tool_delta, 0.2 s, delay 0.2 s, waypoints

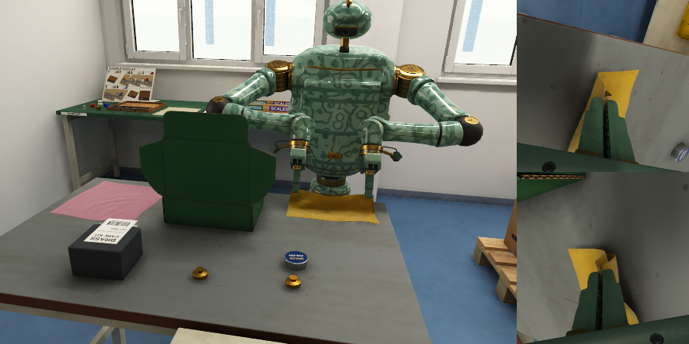R 129 461 1115, -8 87 -49, 13 50 86, 2. L 351 460 1081, -9 87 -48, -14 -49 -86, 3. Base. Camera 1296, 1 34 94, 100 -2 0

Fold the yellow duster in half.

R500531511500500500514 L500469511500500500511 B500500500
